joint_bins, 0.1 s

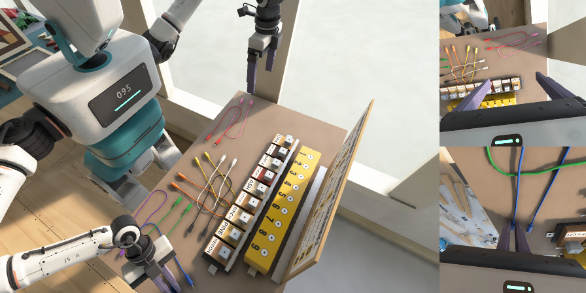R joints 85 62 -111 121 42 -69 93, 481 -309 16, 48 -16 -86, 32 95 0, 12. L joints -23 127 36 102 124 -90 31, 405 345 293, 0 0 -100, 0 100 0, 128. Torso joints 341. Base. Camera 655 -271 788, -35 49 -80, 84 53 -4

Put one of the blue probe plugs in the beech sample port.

128 128 128 128 128 128 128 0 128 128 128 128 128 128 128 255 128 128 128 128
